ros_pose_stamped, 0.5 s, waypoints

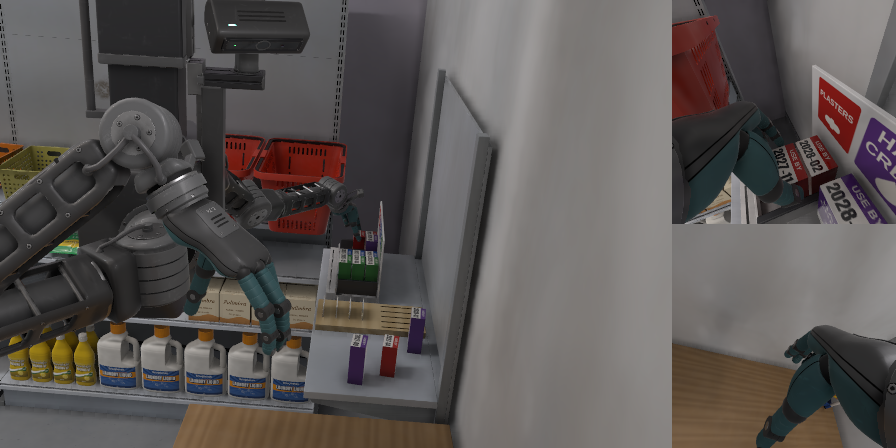R 174 -491 564, 1 0 -100, 87 -49 1, 96, tips 15 -12 123, 21 106 124, 4 106 125, -13 107 122. L 491 841 104, 41 -5 -91, -13 -99 0, 40, tips 15 -9 124, 14 -84 125, 7 -44 70, -10 -41 62. Base. Camera 211 -1143 953, 9 92 -38, 99 -7 7
right_pose: {position: {x: 0.1742, y: -0.4909, z: 0.5643}, orientation: {x: 0.865, y: 0.503, z: 0.003, w: 0.004}}
right_gripper: {position: 0.0960}
right_thumb: {thumb_x: 0.0149, thumb_y: -0.0120, thumb_z: 0.1231}
right_index: {index_x: 0.0211, index_y: 0.1057, index_z: 0.1242}
right_middle: {middle_x: 0.0039, middle_y: 0.1063, middle_z: 0.1253}
right_ring: {ring_x: -0.0125, ring_y: 0.1067, ring_z: 0.1216}
left_pose: {position: {x: 0.4910, y: 0.8405, z: 0.1035}, orientation: {x: 0.976, y: -0.064, z: 0.210, w: 0.012}}
left_gripper: {position: 0.0396}
left_thumb: {thumb_x: 0.0148, thumb_y: -0.0092, thumb_z: 0.1244}
left_index: {index_x: 0.0144, index_y: -0.0837, index_z: 0.1253}
left_middle: {middle_x: 0.0066, middle_y: -0.0439, middle_z: 0.0701}
left_ring: {ring_x: -0.0104, ring_y: -0.0411, ring_z: 0.0624}
base: {forward: 0.0000, left: 0.0000, turn_left: 0.000}

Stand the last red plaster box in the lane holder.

right_pose: {position: {x: 0.1741, y: -0.4907, z: 0.5641}, orientation: {x: 0.865, y: 0.503, z: 0.003, w: 0.003}}
left_pose: {position: {x: 0.4732, y: 0.7631, z: 0.1404}, orientation: {x: 0.976, y: -0.064, z: 0.209, w: 0.013}}
left_gripper: {position: 0.0398}
left_thumb: {thumb_x: 0.0148, thumb_y: -0.0094, thumb_z: 0.1244}
left_index: {index_x: 0.0144, index_y: -0.0840, index_z: 0.1253}
left_middle: {middle_x: 0.0066, middle_y: -0.0439, middle_z: 0.0741}
left_ring: {ring_x: -0.0104, ring_y: -0.0405, ring_z: 0.0660}
